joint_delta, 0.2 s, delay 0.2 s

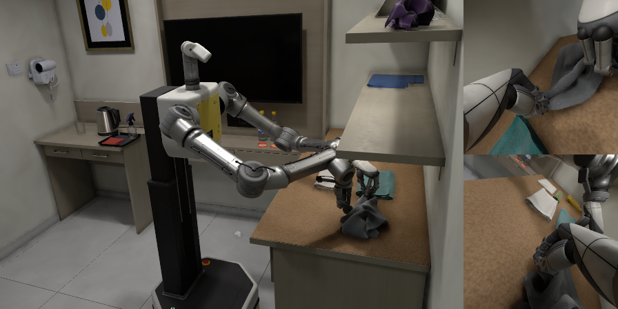R joints 60 29 -54 76 88 -65 -47, 697 -31 60, 3 0 -100, -4 100 0, 0, tips 19 49 131, 26 57 134, 6 60 135, -11 54 132. L joints 45 21 -34 78 34 -63 13, 785 112 61, 6 -3 -100, -89 46 -7, 0, tips 18 -45 135, 27 -56 136, 6 -59 135, -11 -51 131. Torso joints 745. Base. Camera 884 -1544 887, -37 86 -36, 93 37 -7

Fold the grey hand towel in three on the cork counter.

R484553506598460516578501t502522488i496486493m500490495r500500500 L459513515608444457564500t504466483i493523490m500510495r500499499 B500500500
